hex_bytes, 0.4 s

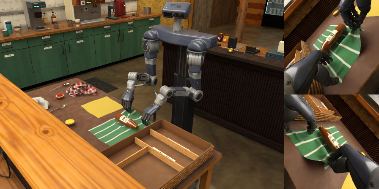R -87 908 1606, -1 100 -2, -36 -3 -93, 0, tips 15 47 121, 21 56 126, 4 56 125, -12 50 122, -27 51 109. L 52 936 1487, -1 100 -1, 90 1 44, 59, tips 15 -10 125, 21 -84 125, 4 -83 125, -13 -84 122, -28 -86 110. Base. Camera 964, 0 44 90, 100 0 0

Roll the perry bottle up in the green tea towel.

800800800800800800FFF8008008008008008008008008008008008008008008007FD80286C7FA80480762D800800800800800800800800800800800800800800800800800800
